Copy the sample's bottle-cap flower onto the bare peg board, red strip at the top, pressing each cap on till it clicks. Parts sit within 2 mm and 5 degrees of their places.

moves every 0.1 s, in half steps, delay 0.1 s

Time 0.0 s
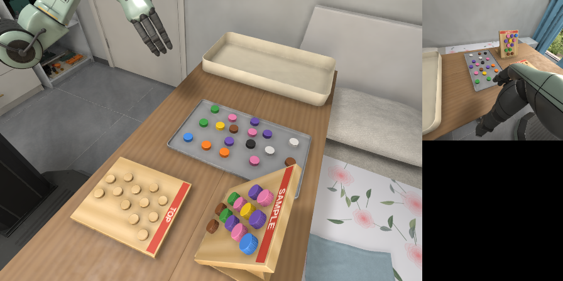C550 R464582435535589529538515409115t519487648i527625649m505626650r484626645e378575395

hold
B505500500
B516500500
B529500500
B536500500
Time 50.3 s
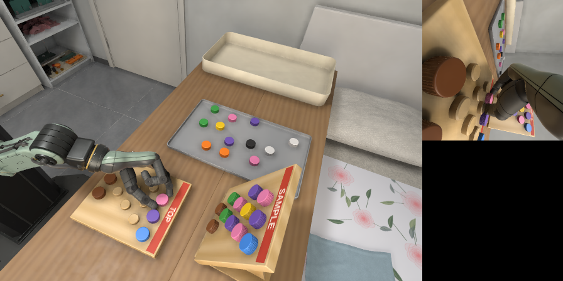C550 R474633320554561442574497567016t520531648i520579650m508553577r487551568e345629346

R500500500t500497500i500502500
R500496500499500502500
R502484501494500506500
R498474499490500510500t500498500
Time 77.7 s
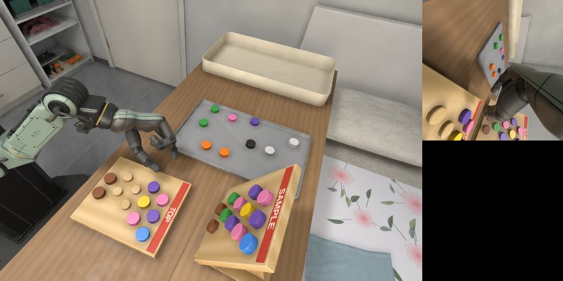C550 R477622343554563444567509574023t520527648i520585650m508552589r487549579e358629345

R561498576506482497500
R562500577505480496500
R563504575505480496500
R563504575506482497500
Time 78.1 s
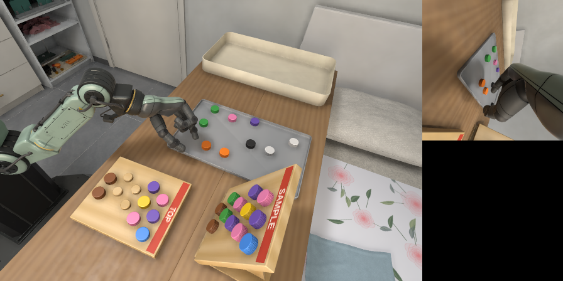C550 R489622359560564452558506581023t520527648i520585650m508552589r487549579e371627348

R563506575506482497500
R562508574505480498500
R561512576505480498500
R562514574506482497500
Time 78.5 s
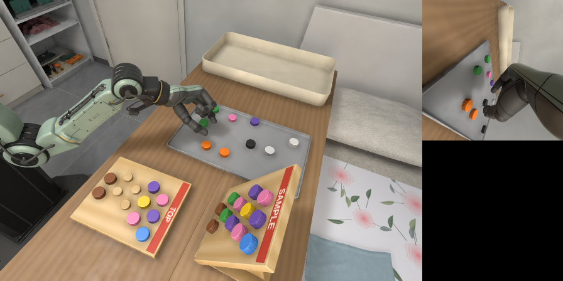C550 R505623378568564464545503589023t520527648i520585650m508552589r487549579e383624353

R561518571506482497500
R557524566506482497500
R550528558505486496500
R535526540504490497500
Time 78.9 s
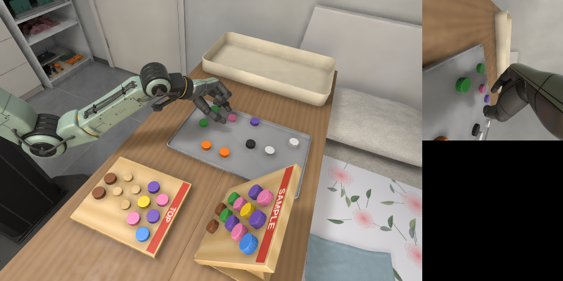C550 R519627395572565476533499594023t520527648i520585650m508552589r487549579e394619357

R518522521
R508518507503496499500
R502512501
hold
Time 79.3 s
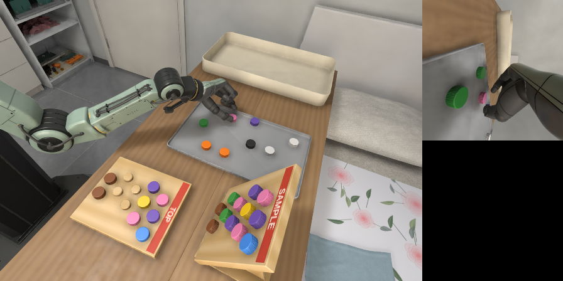C550 R524632401574564480528497596023t520527648i520585650m508552589r487549579e398617359

R500502500
hold
hold
R498514499t500501500i500499500
